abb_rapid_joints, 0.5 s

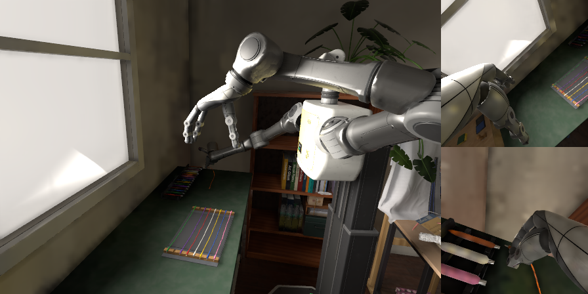R joints 25 53 -35 51 22 -61 121, 593 -769 23, 29 -7 -95, -23 -97 0, 0, tips 18 43 122, 19 58 123, 7 48 70, -11 46 63. L joints 55 112 -26 130 109 -65 27, 482 379 548, 0 1 -100, -94 34 0, 104, tips 9 10 133, 25 -112 135, 6 -113 135, -11 -113 131. Torso joints 828. Base. Camera 451 1007 718, 2 -96 -29, -100 -3 2
T_ROB_R: MoveAbsJ [25.4,53.2,-34.7,50.7,22.4,-61.5,121.1], vmax, fine, tool0;
T_ROB_R: g_MoveTo 0.0;
T_ROB_R: Set_thumb [18.4,43.0,122.3];
T_ROB_R: Set_index [19.4,58.3,123.1];
T_ROB_R: Set_middle [7.3,47.6,70.3];
T_ROB_R: Set_ring [-10.7,45.7,62.6];
T_ROB_L: MoveAbsJ [55.5,111.9,-26.3,130.4,108.7,-64.7,26.8], vmax, fine, tool0;
T_ROB_L: g_MoveTo 103.7;
T_ROB_L: Set_thumb [8.8,10.0,133.1];
T_ROB_L: Set_index [24.9,-112.4,134.9];
T_ROB_L: Set_middle [6.5,-112.6,135.3];
T_ROB_L: Set_ring [-11.3,-113.3,131.3];
Set_torso [828.3];
Set_base [0.0,0.0,0.0];

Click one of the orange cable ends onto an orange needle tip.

T_ROB_R: MoveAbsJ [24.7,53.9,-34.6,53.0,23.7,-63.2,118.7], vmax, fine, tool0;
T_ROB_R: Set_thumb [18.4,47.1,120.4];
T_ROB_R: Set_index [19.4,55.1,121.2];
T_ROB_R: Set_middle [7.2,47.7,70.8];
T_ROB_R: Set_ring [-10.7,45.2,63.0];
T_ROB_L: MoveAbsJ [55.4,111.8,-26.3,130.3,108.7,-64.8,26.9], vmax, fine, tool0;
